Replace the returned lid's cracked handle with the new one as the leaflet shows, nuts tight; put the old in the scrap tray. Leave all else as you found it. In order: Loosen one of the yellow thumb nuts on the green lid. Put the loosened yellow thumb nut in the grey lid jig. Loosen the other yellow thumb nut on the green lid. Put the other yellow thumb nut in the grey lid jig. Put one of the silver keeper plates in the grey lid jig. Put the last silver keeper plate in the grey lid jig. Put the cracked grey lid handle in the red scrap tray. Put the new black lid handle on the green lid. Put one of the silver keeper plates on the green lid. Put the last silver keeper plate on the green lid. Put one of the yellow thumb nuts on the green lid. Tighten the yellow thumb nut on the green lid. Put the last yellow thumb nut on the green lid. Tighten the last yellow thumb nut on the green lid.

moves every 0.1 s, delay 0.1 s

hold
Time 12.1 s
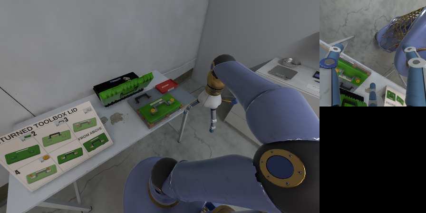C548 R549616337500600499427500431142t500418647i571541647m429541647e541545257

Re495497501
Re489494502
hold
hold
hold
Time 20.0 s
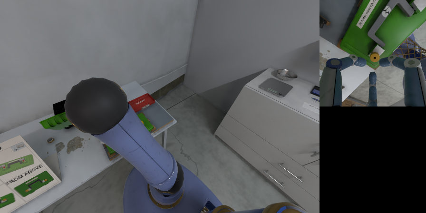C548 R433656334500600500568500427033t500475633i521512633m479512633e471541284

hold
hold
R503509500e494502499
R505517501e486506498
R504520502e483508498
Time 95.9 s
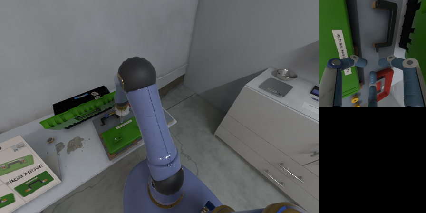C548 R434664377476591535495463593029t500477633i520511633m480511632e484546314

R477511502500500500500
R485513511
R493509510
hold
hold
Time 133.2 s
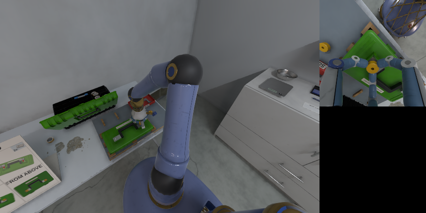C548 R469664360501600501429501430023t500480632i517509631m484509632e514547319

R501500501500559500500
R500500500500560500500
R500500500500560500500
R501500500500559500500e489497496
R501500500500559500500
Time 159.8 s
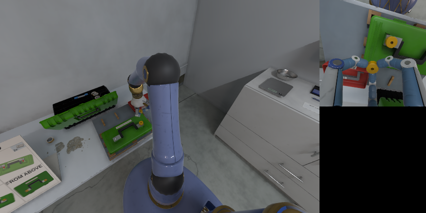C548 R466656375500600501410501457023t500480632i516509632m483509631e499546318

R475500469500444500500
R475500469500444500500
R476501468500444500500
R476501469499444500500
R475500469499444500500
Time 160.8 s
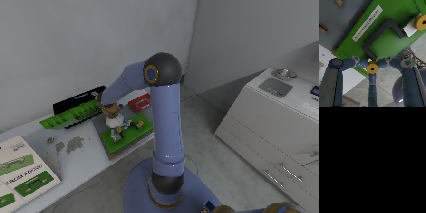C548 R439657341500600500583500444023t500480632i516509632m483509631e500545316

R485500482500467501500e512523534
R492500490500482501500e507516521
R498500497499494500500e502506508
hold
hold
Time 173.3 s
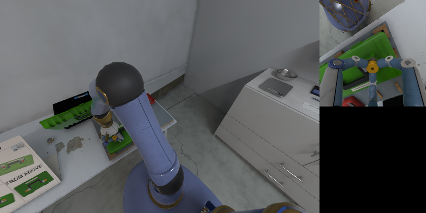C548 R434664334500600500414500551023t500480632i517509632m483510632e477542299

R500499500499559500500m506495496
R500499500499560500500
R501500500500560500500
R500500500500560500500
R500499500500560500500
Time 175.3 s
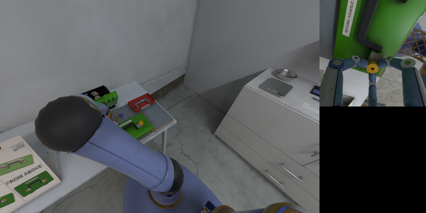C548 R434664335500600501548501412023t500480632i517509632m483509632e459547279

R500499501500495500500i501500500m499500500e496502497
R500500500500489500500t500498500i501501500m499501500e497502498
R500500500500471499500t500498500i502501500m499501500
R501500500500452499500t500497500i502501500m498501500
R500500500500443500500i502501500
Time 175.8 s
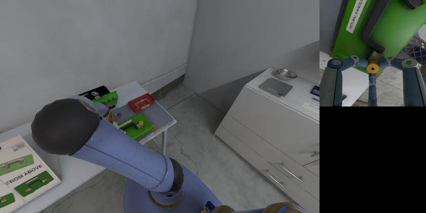C548 R434664335500600501567500426027t500478632i518511632m481510632e459547279

R500500500500442500500
R500499500500442500500i502500500m499501500
R500499500500442500500i501500500
R500499500500442500500m499501500
R500499500500442500500
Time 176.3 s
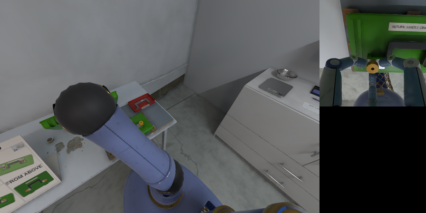C548 R434664335500600500597500524032t500476632i521512633m479511632e465544286

R500500500500442500500
R500500500500442500500t500500501
R500500500500442500500
R500500500500442500500
R500500500500442500500
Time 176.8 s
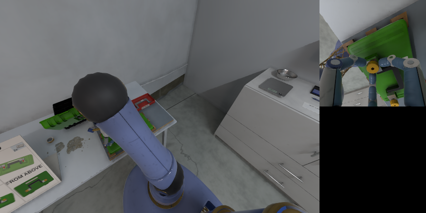C548 R434664335500600500523500597032t500476633i521512633m479512632e470543291

R500499500500442500500
R501499500500442500500
R500500500500442500500
R500500500500442500500
R500500500500442500500
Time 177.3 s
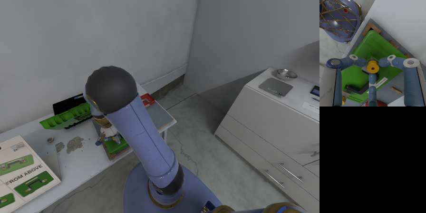C548 R434664334500600500424500565032t500476633i521512633m479512632e474542296

R500500500500441500500
R500500500500441500500
R500500500501442500500
R500499500501442500500
R500499500500442500500
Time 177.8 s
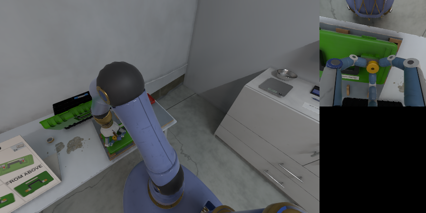C548 R434664334500600500407500462032t500476633i521512633m479512632e478542300

R500500500500442500500
R500500500501442500500
R500500500501442500500
R500500500500442500500
R500500500500442500500
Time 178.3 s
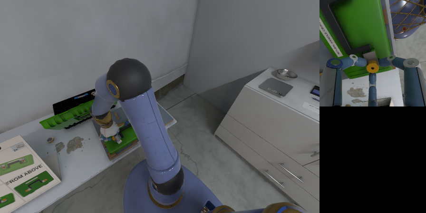C548 R434664335500600501491501400032t500476633i521512633m479512632e481543305

R500500500500442500500
R501500500501443500500
R501500500500448500500e512503514
R501500499500454500500e521509528
R500500500500463500500e528515538
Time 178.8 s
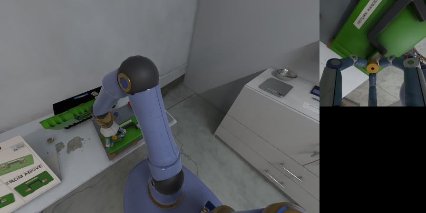C548 R434664334500600500583500444032t500476633i521512633m479512632e486544311

R499499501500481501500
R499499501500495501500
hold
hold
R500500500500501500500t500505500i496498500m504498500e503502504
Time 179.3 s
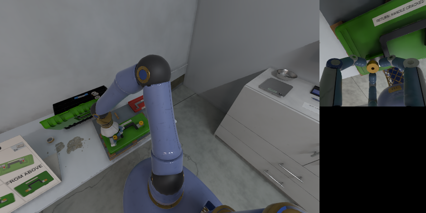C548 R434664335500600500597500475032t500476633i521512633m479512632e493548321

R499500499500502500500e504504506
R500500500500503500500t500505500i496498500m504498500e503503506
R500499500500503500500t500499500i499500500m504498500e503502504
R500500500500504500500t500500499i498499499m502499499e502502504
R500500500500509500500t500502497i496497497m504498497e502503504
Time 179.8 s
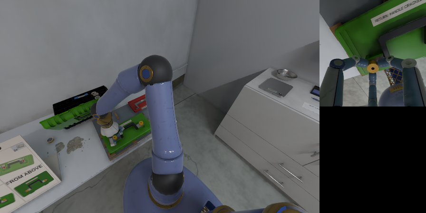C548 R434664335500600501596500471025t500480633i518510633m482510633e495549323

R500500500499528500500t500503498
R500500500499547500500t500502499i496498498
R500499500500556500500i495499498
R500499500500559500500t500502499m504497498
R500499500500559500500t500503498i494499497m504496497
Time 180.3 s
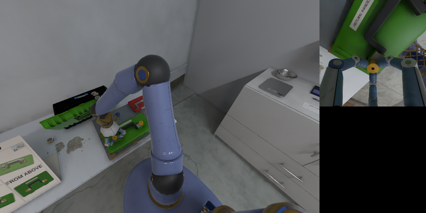C548 R434665335500600500562500421024t500480632i518509632m483510632e492547319

R500499500499559500500t500504498i493498497m505496497
R500500500499559500500i493498496m506495496
R499500500500559500500m506496496
R500499500500558499500
R500499500499558500500
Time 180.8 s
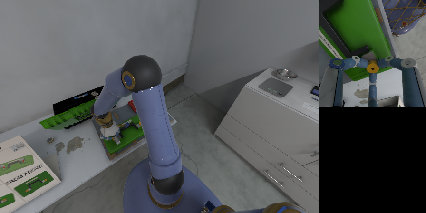C548 R434665335500600500457500410023t500481632i517509632m483510632e486544311

R500500500499559500500
R500499500500559500500
R500499500500559500500
R500500500499559500500
R500500500499558500500
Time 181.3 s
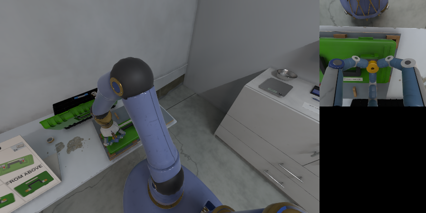C548 R434665335500600500400500498023t500481632i517509632m483510632e482543306

R500499500500558500500
R500499500500559500500
R500500500499559500500
R500499500499559500500
R500499500500559500500
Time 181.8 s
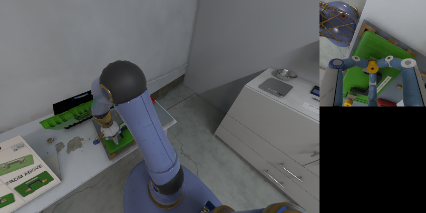C548 R434665335500600499453501588023t500481632i517509632m483510632e478543301

R500500500500558500500
R501500500500558500500
R501499500500559500500
R500499500500559500500
R500500500500559500500
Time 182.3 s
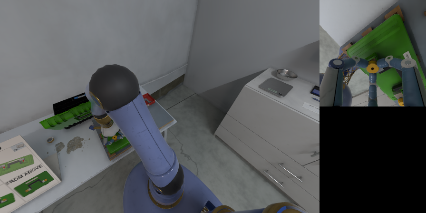C548 R434665335500600500558500582023t500481632i517509632m483510632e475542297

R500500500500554500500
R500499500500534500500
R500499500500513500500
Ri493500497m504495497
Ri492500497m505494497
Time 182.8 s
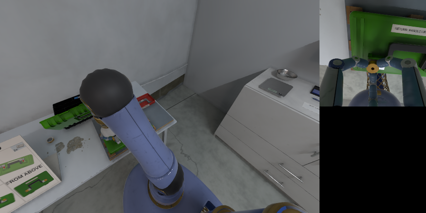C548 R434665335500600500598500521023t500481632i517508632m484511632e472543294

R500500500500500500500t500505497i491499495m506493495
R500500500500506500500t500509495i486496492m511491492
R500500500500513500500i486495491m512491491
R500500500500521500500
R500500500500527500500
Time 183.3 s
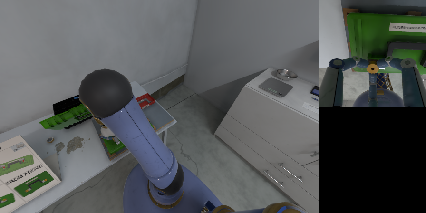C548 R434665335500600500599500512022t500481631i517509632m484510632e472543293

R500500500500532500500m511490492
R500500500500535500500
R500500500499537500500
R500500500499537500500
R500501500500534499500i484498492m510488492
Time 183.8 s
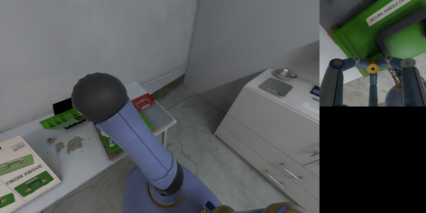C548 R434665335499600500589501454022t500481631i518508632m485511632e469543291

R500500500500530499500e488504488
R500500500500518500500
Ri484502492m508484492
R499500500500502500500i483504492
R499500500500501500500m507482491
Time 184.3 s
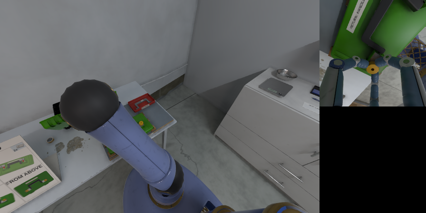C548 R434665335500600500563500422021t500481631i517504631m486514632e466544287

Rt500506496i488500494m507489493
R499500500500499500500t500502499i496501499m502495499e497501497
R499500500500498500500t500499500i501500500m500500501e496502495
Rt500499500i501501500m499500500e496501495
R500499500t500498500i501502500m498500500
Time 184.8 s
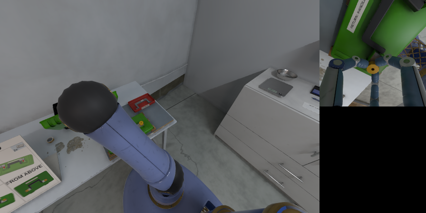C548 R434665335500600500564500423023t500481632i519504632m486515632e465545286

R500499500t500498500i501502500m497500500
R500497500t500494500i504505500m494501500e498501494
R500490500500499500500t500489501i510510500m487503500e500499490
R500481499500494500500t500487506i513512507m484504507e506495488
R500470499500477500500t500484513i514512513m483506513e517490491
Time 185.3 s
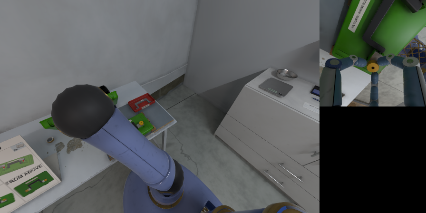C548 R434663335500600500564500423036t500474632i524509632m480517632e465544283

R501463499501459499500i509508512m489504512
R503460498501451499500
R503461496500451500500
R504466496500457499500
R503474496500466499500
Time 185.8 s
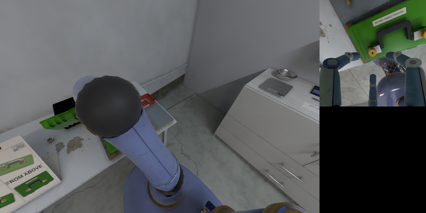C548 R435644334499600501598501483070t500458645i537521645m463522646e480538281

R502485497500481499500t500499500
R501495499499494500500
hold
hold
hold
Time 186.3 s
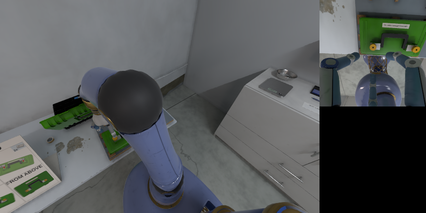C548 R436637332499600500599501515070t500457645i537521645m463522646e487536281

hold
hold
hold
hold
hold
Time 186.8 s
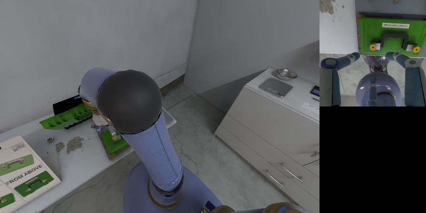C548 R436637332499600500599501515070t500457645i537521645m463522646e487536281

hold
hold
hold
hold
hold
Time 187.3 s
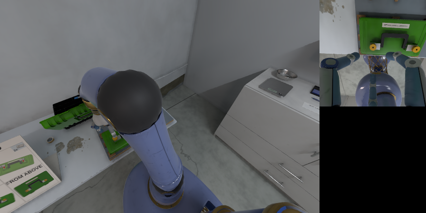C548 R436637332499600500599501515070t500457645i537521645m463522646e487536281

done
